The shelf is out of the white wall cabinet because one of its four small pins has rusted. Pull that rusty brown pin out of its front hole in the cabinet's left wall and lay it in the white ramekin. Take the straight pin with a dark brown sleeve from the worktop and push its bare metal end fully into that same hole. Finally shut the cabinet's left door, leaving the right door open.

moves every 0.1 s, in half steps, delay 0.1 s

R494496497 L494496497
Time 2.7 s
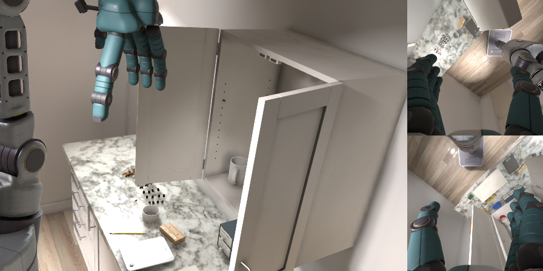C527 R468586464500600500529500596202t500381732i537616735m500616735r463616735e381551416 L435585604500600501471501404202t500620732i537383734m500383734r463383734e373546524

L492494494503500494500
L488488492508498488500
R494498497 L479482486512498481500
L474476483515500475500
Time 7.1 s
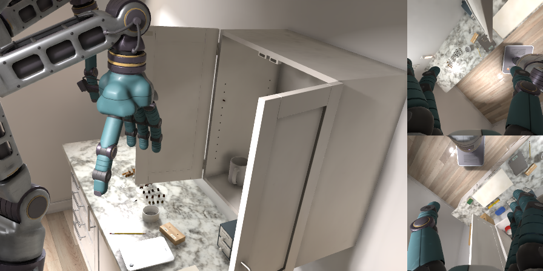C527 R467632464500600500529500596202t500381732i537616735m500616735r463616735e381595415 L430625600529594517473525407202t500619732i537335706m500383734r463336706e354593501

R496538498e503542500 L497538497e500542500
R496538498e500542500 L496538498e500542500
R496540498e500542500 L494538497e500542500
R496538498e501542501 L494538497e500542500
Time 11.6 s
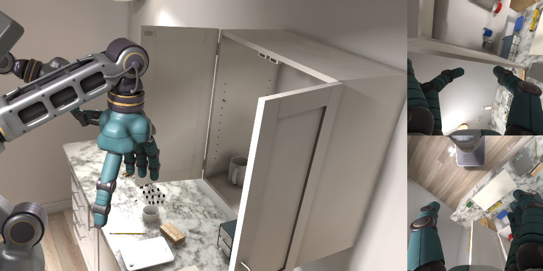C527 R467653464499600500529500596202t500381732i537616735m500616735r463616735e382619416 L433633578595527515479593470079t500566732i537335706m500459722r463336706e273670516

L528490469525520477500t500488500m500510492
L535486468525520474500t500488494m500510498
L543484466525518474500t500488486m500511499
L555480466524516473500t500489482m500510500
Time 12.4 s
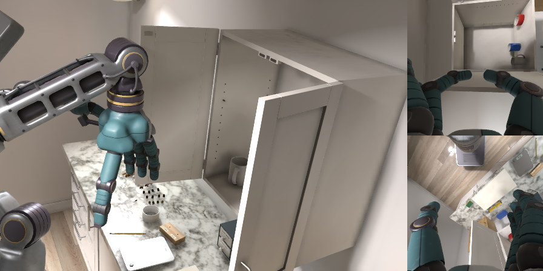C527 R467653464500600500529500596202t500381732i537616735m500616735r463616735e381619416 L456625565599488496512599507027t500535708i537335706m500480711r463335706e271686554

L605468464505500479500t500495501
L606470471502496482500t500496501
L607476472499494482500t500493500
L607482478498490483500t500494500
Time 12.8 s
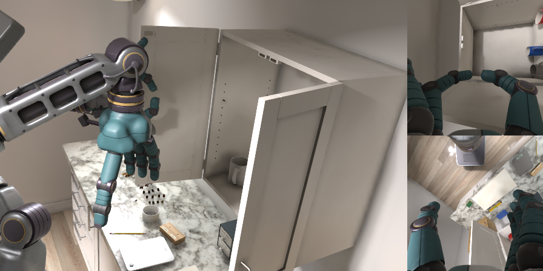C527 R467653464500600500529500596202t500381732i537616735m500616735r463616735e381619416 L479618558597475496525596511020t500530708i537335706m500481711r463335706e285669565

L608492485495488486500t500494500
L605500493493486487500t500500499i500501501m500501500r500501501e617384471
L600510503493482487500t500498499i500505504m500505498r500505504e626394474
L593518513494480484500t500499500i500501500m500501500r500501500e633406473
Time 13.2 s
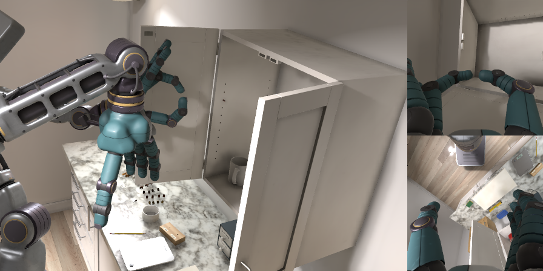C527 R467653464500600500529500596202t500381732i537616735m500616735r463616735e381619416 L501616556594466505534594510015t500524707i537336707m500481710r463336707e306645561

L583524519494478484500t500497499i500503503m500503498r500503503e638418479
L575530526494476484500t500498501i500497498m500497501r500497497
L568532533494476484500
L561538534495474483500r500498498
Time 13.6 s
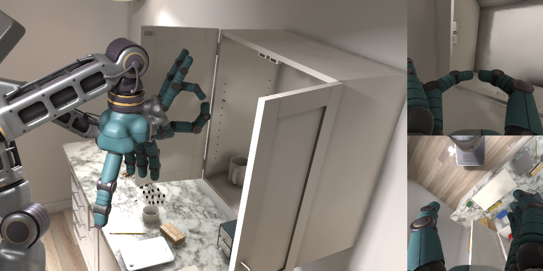C527 R467653464500600500529500596202t500381732i537616735m500616735r463616735e381619416 L519621561588457521542590511011t500522708i537337708m500483710r463338708e333628557

L555540539497474481500
L549542536497472481500
L544542536497472481500
L538544533498472480500
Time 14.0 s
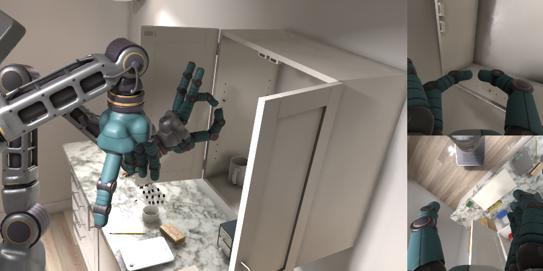C527 R467653464500600500529500596202t500381732i537616735m500616735r463616735e381619416 L531630570575446539552584518013t500522708i537336707m500481710r463336706e373620558

L534546528500472479500
L533546524500472479500
L533548518499474482500
L532546511498476483500
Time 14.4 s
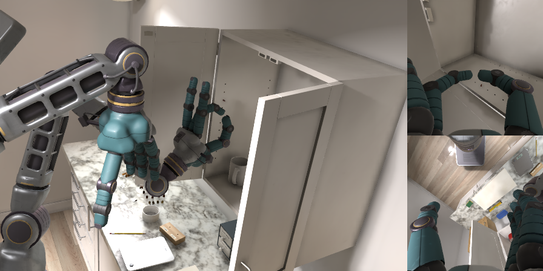C527 R467653464500600500529500596202t500381732i537616735m500616735r463616735e381619416 L537639576560438550558577526013t500522708i537336707m500481710r463336706e397622558

L525542504498480486500
L521534500498484489500
L510520499
hold
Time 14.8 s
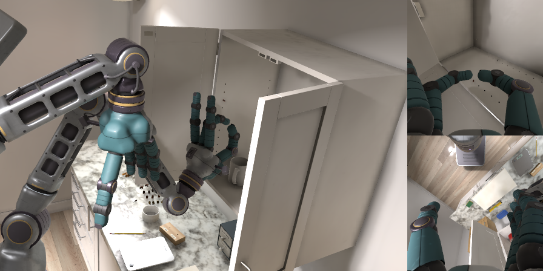C527 R468653464500600500529500596202t500381732i537616735m500616735r463616735e381619416 L542647577547433557561572533013t500522708i537336707m500481710r463336706e422630557

hold
L494494500499500501500
L499496499
hold
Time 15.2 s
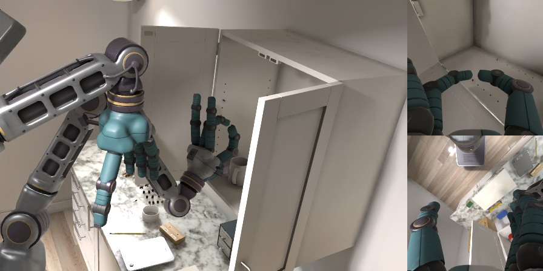C527 R467653464500600500529500596202t500381732i537616735m500616735r463616735e381619416 L542648577547434558561572533013t500522708i537336707m500481710r463336706e424630557

hold
hold
L493494498
L492492497
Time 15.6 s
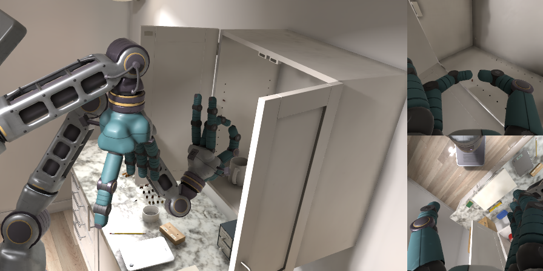C527 R467653464499600500529500596202t500381732i537616735m500616735r463616735e381619416 L542648577547434558561572533013t500522708i537336707m500481710r463336706e424630556

L492492497
hold
hold
hold
L497486514502500496500
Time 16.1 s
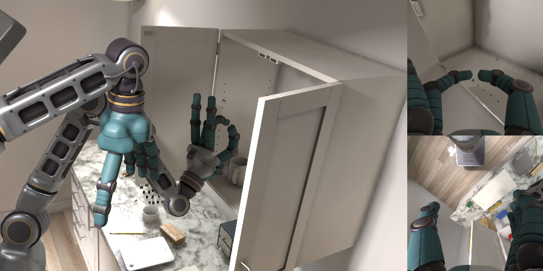C527 R467653464500600500529500596202t500381732i537616735m500616735r463616735e381619416 L542647577547434558561572533013t500522708i537336707m500481710r463336706e423630557

L496476531503500492500
L494468549506500489500
L492464556506498489500
L487464560506498489500
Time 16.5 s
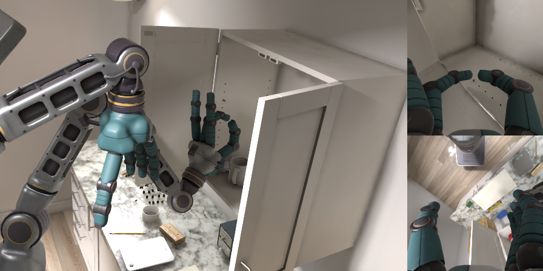C527 R467653464500600500529500596202t500381732i537616735m500616735r463616735e381619416 L542644583544430557564568534013t500522708i537336707m500481710r463336706e423631558

L486468556506500492500
L485474549505500493500
L483480540
L486488529501500499500
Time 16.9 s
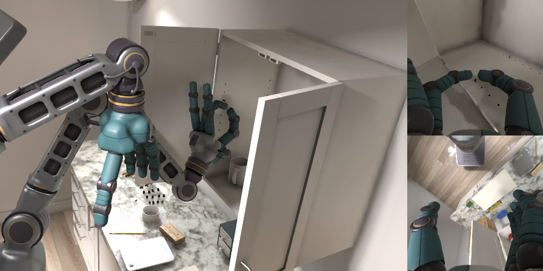C527 R467653464500600500529500596202t500381732i537616735m500616735r463616735e381619416 L540637595538425554569562538013t500522708i537336707m500481710r463336706e422631560

L488494519
L490496509
hold
hold
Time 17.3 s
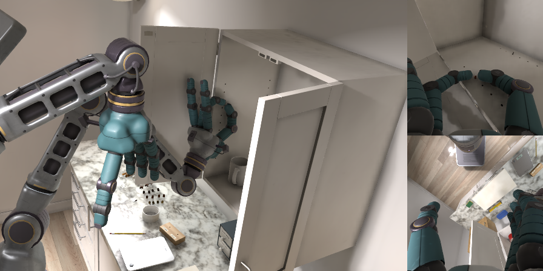C527 R467653464500600500529500596202t500381732i537616735m500616735r463616735e381619416 L538637600538425553569562538013t500522708i537336707m500481710r463336706e420630561

hold
hold
L493496504
L490496509
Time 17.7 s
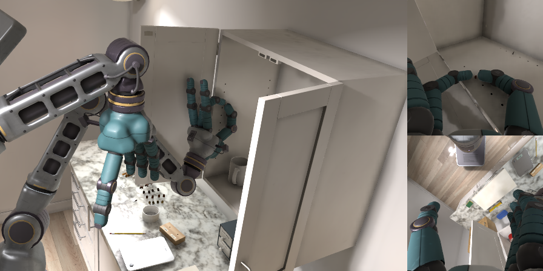C527 R467653464500600500529500596202t500381732i537616735m500616735r463616735e381619416 L538636600538425554569562538013t500522708i537336707m500481710r463336706e419630561

L488496511
L491494508
L493494504
L494496503
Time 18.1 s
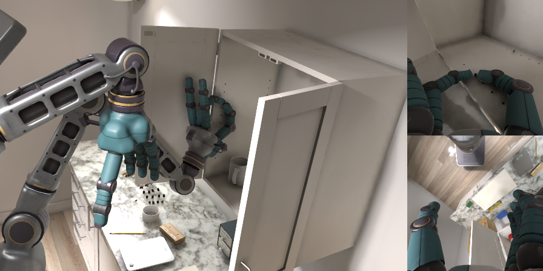C527 R467653464500600500529500596202t500381732i537616735m500616735r463616735e381619416 L537636603538425554569562538013t500522708i537336707m500481710r463336706e418630562

hold
hold
Lt500497500m500503500
Lt500494500m500505500
Lm500505500
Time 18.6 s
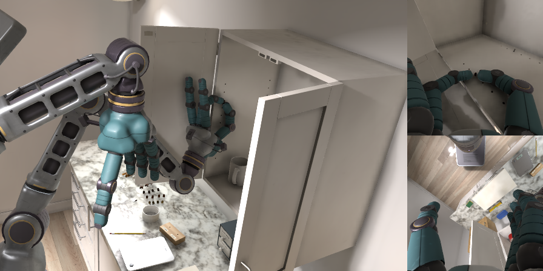C527 R467653464500600500529500596202t500381732i537616735m500616735r463616735e381619416 L536637603538425554569562538012t500521708i537336707m500481711r463336706e418630562

Lt500495500m500505500
Lt500496500m500505500
Lt500496500m500505500
Lt500499499m500502499
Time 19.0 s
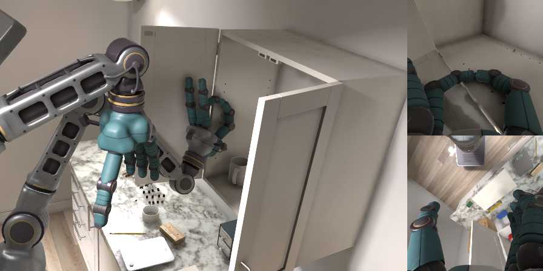C527 R467653464500600500529500596202t500381732i537616735m500616735r463616735e381619416 L536637603538425554569562538000t500515708i537336707m500488711r463336706e418630562

Lt500498497i500503503m500505496r500506505
Lt500494495i500508507m500512492r500510508
Li500512510r500510508
Lt500493496i500511509r500510508
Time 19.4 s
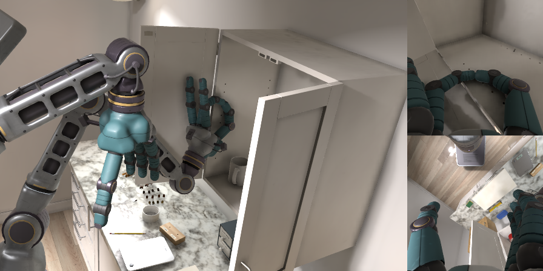C527 R467653464500600500529500596202t500381732i537616735m500616735r463616735e381619416 L536636603538425554569562538000t500514707i537341712m500490709r463343712e418630562

Li500510508m500511494r500510507
Lt500493496i500510507m500512493r500511507
Lt500491495m500515491r500511507
Lt500490494m500518490r500511507
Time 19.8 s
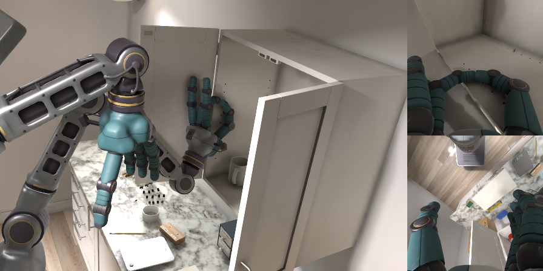C527 R467653464500600500529500596202t500381732i537616735m500616735r463616735e381619416 L536636603538425554569562538000t500513707i537354722m500490709r463354720e418630562

Lt500488493m500520488r500511506
Lt500490494i500496498m500517490r500511506
Lt500488493m500520488r500511506
Lt500486491m500522485r500510505
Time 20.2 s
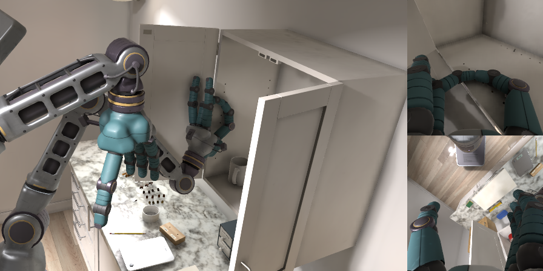C527 R467653464500600500529500596202t500381732i537616735m500616735r463616735e381619416 L536636603538425554569562538000t500513707i537362727m500491710r463366727e418630562

Lt500485490i500501500m500525483
L496496498499502499500i500503502
Lt500484490i500505503r500506503
hold
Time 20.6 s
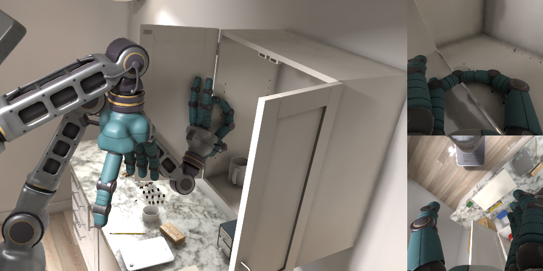C527 R467653464500600500529500596202t500381732i537616735m500616735r463616735e381619416 L536636603537424554569561539000t500513707i537361726m500491710r463370730e419630562

L496496496i500502501
L497494494i500501500m500526483
L500494492i500501500
L500494489i500503501
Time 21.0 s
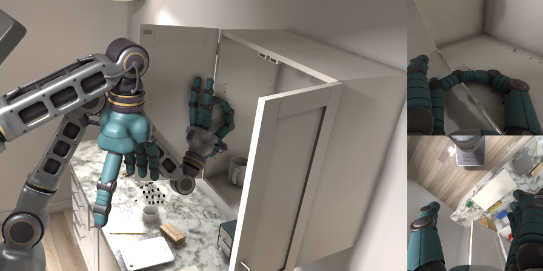C527 R467653464500600500529500596202t500381732i537616735m500616735r463616735e381619416 L536637603537424554569561539000t500513707i537365728m500491710r463371730e419630562

L500496489i500505502
L499496490i500505502
L499494490i500506503m500524484r500502501
L500494489t500488493i500508503m500520488r500505502
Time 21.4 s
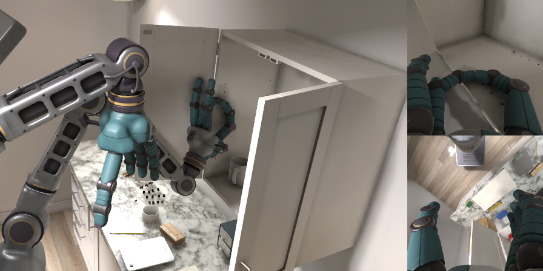C527 R467653464500600500529500596202t500381732i537616735m500616735r463616735e381619416 L537637601537425554569561538000t500513707i537370730m500491710r463375732e419630561

L500496489t500491495i500510504m500515491r500508503
L502496487t500493496m500512493r500505502
L503496486i500502501r500499500
L504496483i500498499r500496498
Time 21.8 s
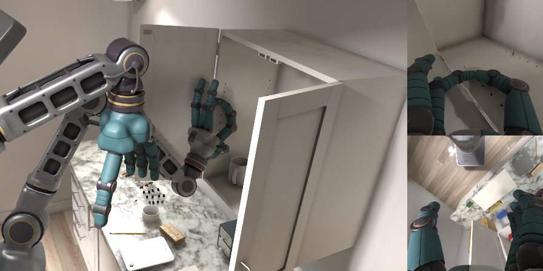C527 R467653464500600500529500596202t500381732i537616735m500616735r463616735e381619416 L538636599537425554569561538000t500513707i537380734m500491710r463382735e421631561

L505496482i500497499r500496498
L504496483i500497499
L500496489i500498499r500498499
hold
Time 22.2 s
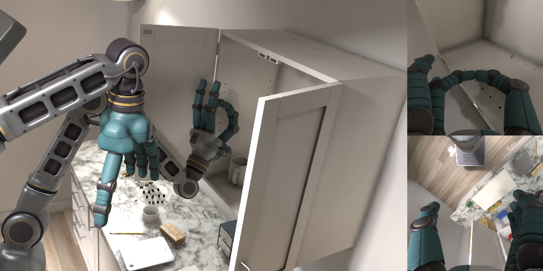C527 R467653464500600500529500596202t500381732i537616735m500616735r463616735e381619416 L540636596537425554569561538000t500513707i537377733m500491710r463378733e422631560

hold
Lr500499500
L497496494
L497502473497500506500
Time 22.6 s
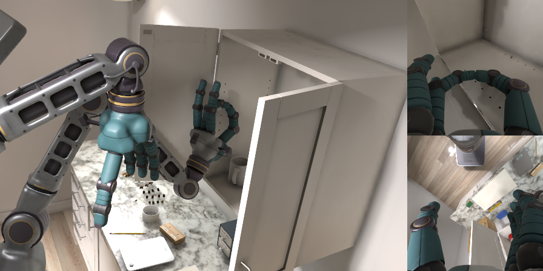C527 R467653464500600500529500596202t500381732i537616735m500616735r463616735e381619416 L540636596537425554569561538000t500513707i537377732m500491710r463376732e422631560

L495510453492502512500
L485520448488502522500t500491495i500499500m500513492
L476528459485502528500t500490494m500516490
L469534469482502533500t500488493m500519489
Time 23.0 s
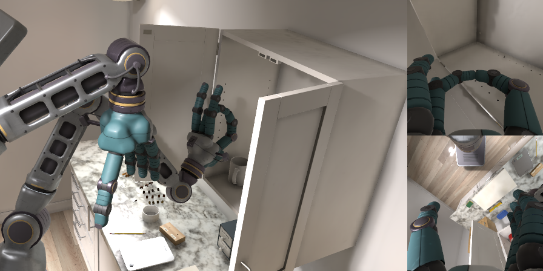C527 R468653464499600500529500596202t500381732i537616735m500616735r463616735e381619416 L539641588546433558562571533000t500513707i537376732m500491710r463376732e417628559

L467538479480504535500t500487492m500521487
R497498500 L465540480480504535500t500485491m500523485
L464542484480504535500t500483490m500526483
L463542483480504535500
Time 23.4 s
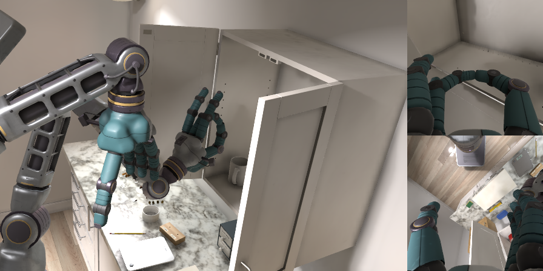C527 R467653464499600500529500596202t500381732i537616735m500616735r463616735e381619416 L533652583564458565540590519000t500513707i537376732m500491710r463376732e394622558

L463542483477504534500
L460544483477504534500m500527482
L458544481479506536500
L457546483479506536500
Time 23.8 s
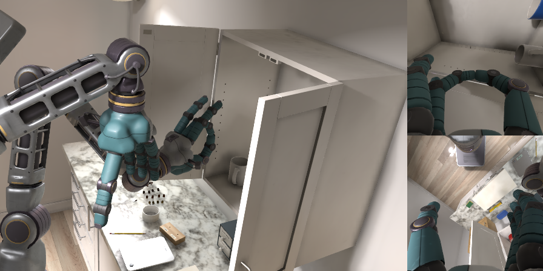C527 R467653464499600500529500596202t500381732i537616735m500616735r463616735e381619416 L527662580572481567519598506000t500512708i537376732m500490710r463376732e379620558

L457548480477506534500
L457550477477506534500
L456550475477506534500
L454552474477506534500
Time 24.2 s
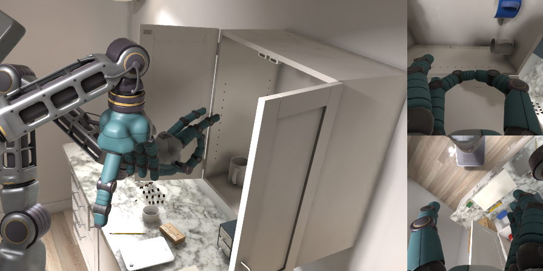C527 R467653464499600500529500596202t500381732i537616735m500616735r463616735e381619416 L518675576576510564494599491000t500512708i537376732m500490710r463376732e360622559

L452554471477508534500
L450556467477508534500
L448558467477508534500
L448562467477508534500
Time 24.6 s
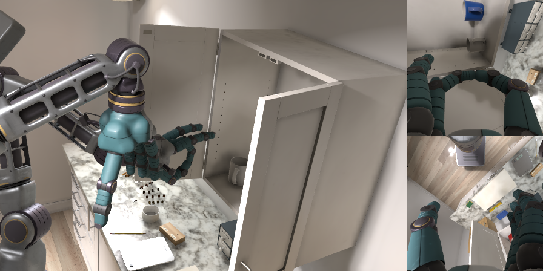C527 R467653464499600500529500596202t500381732i537616735m500616735r463616735e382619416 L508688570574538556470593478000t500512708i537376732m500490710r463376732e346625561

L446564465477506534500
L443564465477506534500
L441566465476506533500
L438568465474506534500
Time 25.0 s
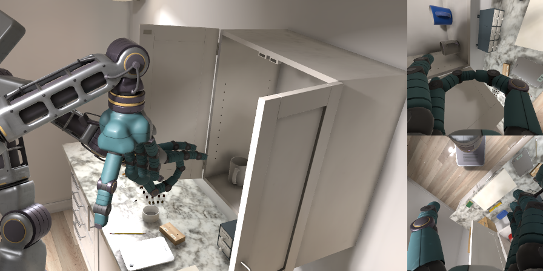C527 R467654464499600500529500596202t500381732i537616735m500616735r463616735e382619416 L497703562565562544448578467000t500512708i537376732m500490710r463376732e340628564

L435568465476506536500
L432568464476506536500
L431572466476506536500
L428572469474504534500
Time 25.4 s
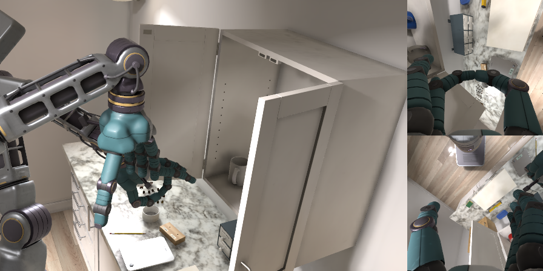C527 R467654464500600500529500596202t500381732i537616735m500616735r463616735e381619416 L484719553550582528430558459000t500512708i537376732m500490710r463376732e338631569

L423572473474504534500
L416570477473502536500
L413568482473502536500
L408564492474500534500e499508514
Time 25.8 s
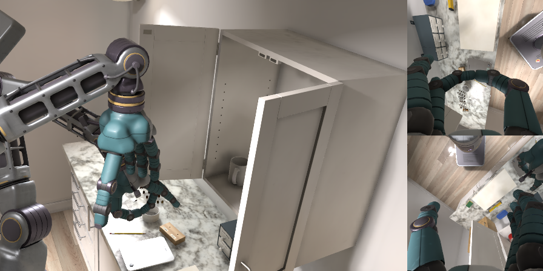C527 R467653464500600500529500596202t500381732i537616735m500616735r463616735e381619416 L467735547531595510418532453000t500512708i537376732m500490710r463376732e338634574

L404560501474498534500e494510511
L397554515476496533500e484514512
L395548528477494532500e475516512
L395540542479492527500e470518506
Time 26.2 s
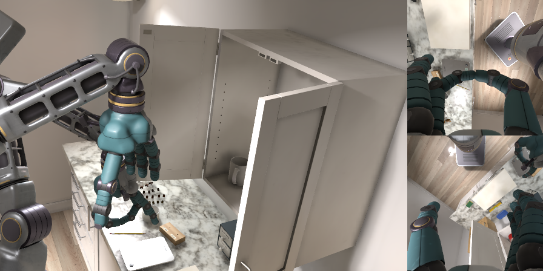C527 R467654464499600500529500596202t500381732i537616735m500616735r463616735e381619416 L448748547510599492414504450000t500512708i537376732m500490710r463376732e334637578

L399534555482488525500e462530518
L404528569486486523500e461540528
L410524580489484521500e457550534
L421522591494482517500e458548528
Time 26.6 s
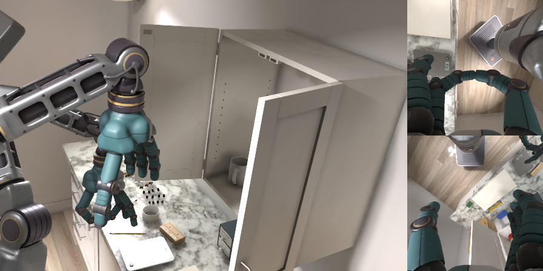C527 R467653464500600500529500596202t500381732i537616735m500616735r463616735e381619416 L428755558497597476419484444000t500512708i537376732m500490710r463376732e323646582

L433522599498480513500e464532511
L449524607502478509500
L463526610505476506500
L481530612510476502500
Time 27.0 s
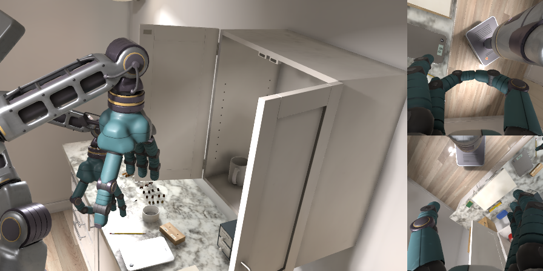C527 R467653464500600500529500596202t500381732i537616735m500616735r463616735e381619416 L416761581497595469431476432000t500512708i537376732m500490710r463376732e312656586

L497534612513476496500
L511538609516474494500e504498499
L521538606516474491500e508496503
L530540600519476488500
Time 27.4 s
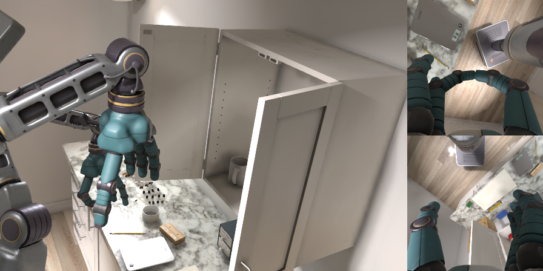C527 R467654464500600500529500596202t500381732i537616735m500616735r463616735e381619416 L418768601506596473441481421000t500512708i537376732m500490710r463376732e312658587

L537540596520476487500
L541540595520474487500
L547540593520476487500e523498517
L548540591520476487500e530494518
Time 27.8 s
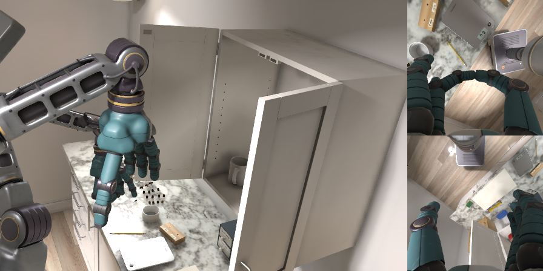C527 R467653464500600500529500596202t500381732i537616735m500616735r463616735e381619416 L430779624520597484456494410000t500512708i537376732m500490710r463376732e317660594

L550538590520476487500e536492519
L551536591520476490500e544490522
L551534589519476491500e554488524
L550528584519478494500e561484522
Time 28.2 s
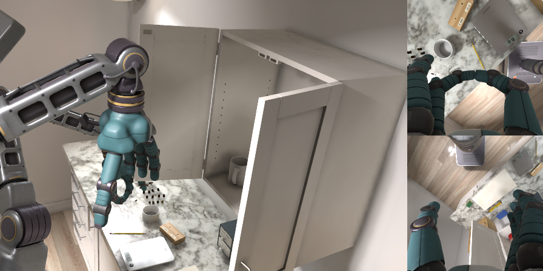C527 R467654464500600500529500596202t500381732i537616735m500616735r463616735e381619416 L441787640527596495469504405000t500512708i537376732m500490710r463376732e324660599

L543522580519480497500e566482518
L534516569516482499500e565482514
L523510558513486502500e557484512
L511502536510492502500
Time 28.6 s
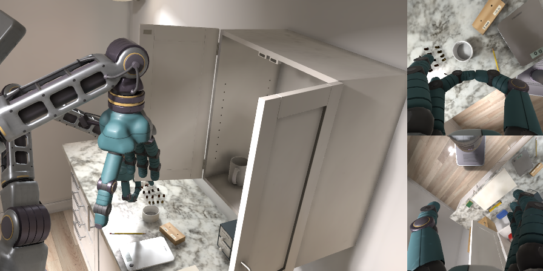C527 R468654464500600500529500596202t500381732i537616735m500616735r463616735e381619416 L452792656529596505482511402000t500512708i537376732m500490710r463376732e336659605

hold
hold
Lt500486491i500503501m500523485r500502501
Lt500489493i500507502m500518489r500507503
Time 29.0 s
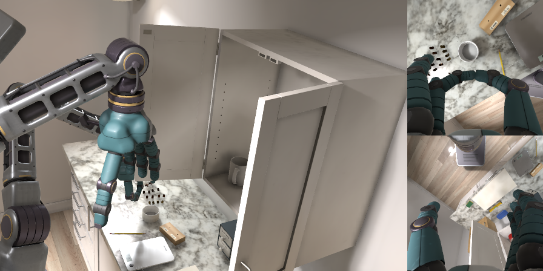C527 R467653464500600500529500596202t500381732i537616735m500616735r463616735e381619415 L453792659528596508484513402000t500512708i537376732m500490710r463376732e341658606

Lt500492495i500507502m500514492
L496498501i500502501m500513493r500502501
L496498501i500497499r500497499
Li500496499r500496498
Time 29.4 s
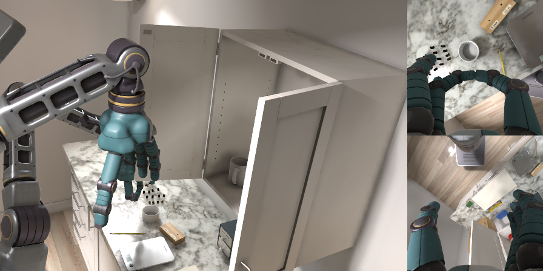C527 R468654464500600500529500596202t500381732i537616735m500616735r463616735e381619416 L453793659528596509484514402000t500513708i537381734m500490710r463381735e341657605

Li500496499r500496498
L496496498i500497499
hold
L506502503
L519512509
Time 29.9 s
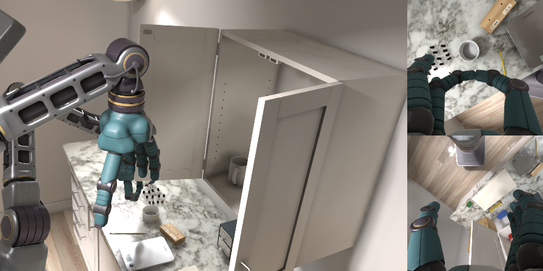C527 R467654464500600500529500596202t500381732i537616735m500616735r463616735e381619416 L452793660528596509484514402000t500513708i537377733m500490710r463377733e341657606

L535524517
L543534523m500514492
L547542525e551534540
L547550525t500490494m500517490r500499499
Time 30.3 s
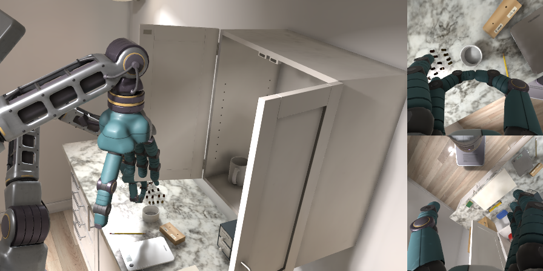C527 R467654464500600500529500596202t500381732i537616735m500616735r463616735e381619416 L459799663527596508484513402000t500513708i537376733m500490710r463377733e347663612

L540554520503498497500t500488493m500520488
L529552514t500486492m500522486
R494496497 L518546508t500485490m500525484e529526522
L510536505t500483489m500527482
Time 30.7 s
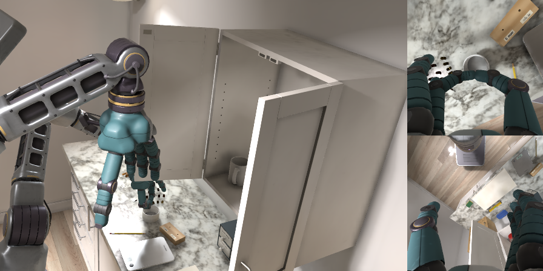C527 R468654464500600500529500596202t500381732i537616735m500616735r463616735e381619415 L468811667527596507484512402000t500512708i537376733m500490710r463376732e355672621

L503528503
L499518501
L497508500t500486491i500502500m500523485r500502501
Lt500489493i500507502m500519489r500507503
